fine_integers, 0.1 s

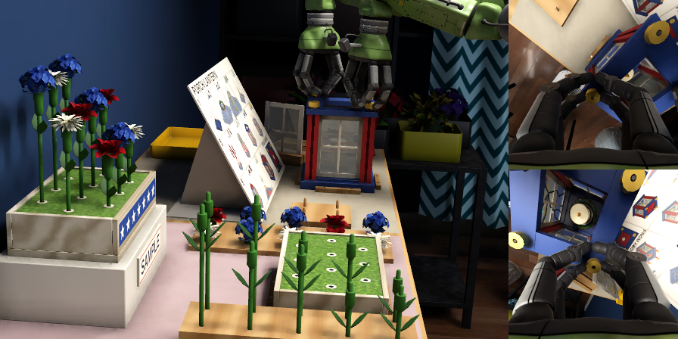R 630 -43 201, -3 6 -100, 93 38 0, 0, tips 19 -10 143, 18 6 142, -18 17 146, -18 -17 146. L 529 75 202, 6 4 -100, 64 -77 0, 0, tips 18 9 144, 18 -7 143, -18 -17 147, -18 17 146. Base. Camera 620 1903 537, 8 -96 -26, -100 -9 3
63042,-4254,20125,-17219,-25566,-566,0,1866,-990,14344,1842,593,14184,-1842,1722,14646,-1842,-1706,14575,52894,7490,20174,-29321,-10603,-1076,0,1842,928,14362,1842,-661,14262,-1842,-1722,14675,-1842,1713,14595,0,0,0

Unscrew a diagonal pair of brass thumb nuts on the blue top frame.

62311,-4805,20236,-10243,-28988,-310,0,1868,-957,14326,1842,591,14235,-1842,321,14116,-1842,-617,14160,52189,7955,20199,-25517,-17623,-933,0,1842,851,14335,1842,-481,14208,-1842,-274,14195,-1842,582,14228,-2,-6,-3
